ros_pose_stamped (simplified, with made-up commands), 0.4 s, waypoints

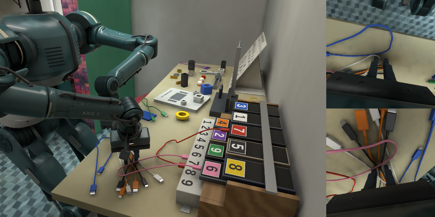R 449 -171 15, -13 23 -97, -87 -49 0, 21. L 368 -82 14, 17 -1 -99, 4 100 0, 16. Base. Camera 735 -716 503, -28 85 -45, 95 32 1
right_pose: {position: {x: 0.4493, y: -0.1705, z: 0.0149}, orientation: {x: -0.857, y: 0.498, z: 0.114, w: 0.065}}
right_gripper: {position: 0.0213}
left_pose: {position: {x: 0.3677, y: -0.0823, z: 0.0144}, orientation: {x: 0.020, y: 0.996, z: -0.001, w: 0.086}}
left_gripper: {position: 0.0159}
base: {forward: 0.0000, left: 0.0000, turn_left: 0.000}

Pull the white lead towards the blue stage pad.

right_pose: {position: {x: 0.4497, y: -0.1717, z: 0.0132}, orientation: {x: -0.857, y: 0.498, z: 0.114, w: 0.066}}
right_gripper: {position: 0.0001}
left_pose: {position: {x: 0.3675, y: -0.0824, z: 0.0126}, orientation: {x: 0.019, y: 0.996, z: -0.001, w: 0.086}}
left_gripper: {position: 0.0000}
base: {forward: 0.0001, left: 0.0000, turn_left: 0.000}
